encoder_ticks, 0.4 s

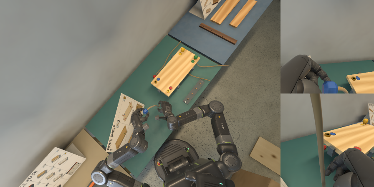R joints 72 27 -77 117 23 -99 119, 507 -44 1029, 39 31 -87, 81 -57 16, 15, tips 15 26 124, 15 69 126, 6 44 75, -10 40 66, -21 39 59. L joints 99 43 -62 122 63 -84 118, 465 68 1266, 31 -68 -67, -91 -42 0, 13, tips 15 -27 124, 15 -65 125, 7 -45 62, -10 -43 56, -22 -42 51. Torso joints 330. Base. Camera 261 65 2162, 34 -2 -94, -42 -90 -13
2873,2355,1176,3378,2307,917,3404,15,15,26,124,15,69,126,6,44,75,-10,40,66,-21,39,59,3173,2538,1340,3433,2768,1091,3392,13,15,-27,124,15,-65,125,7,-45,62,-10,-43,56,-22,-42,51,330,0,0,2048

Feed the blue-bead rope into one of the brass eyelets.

2871,2348,1174,3366,2302,925,3401,15,15,26,124,15,69,126,6,44,74,-10,40,66,-21,39,59,3173,2538,1340,3433,2768,1091,3392,0,18,-53,116,20,-40,115,7,-45,63,-11,-43,56,-21,-41,51,330,0,0,2048
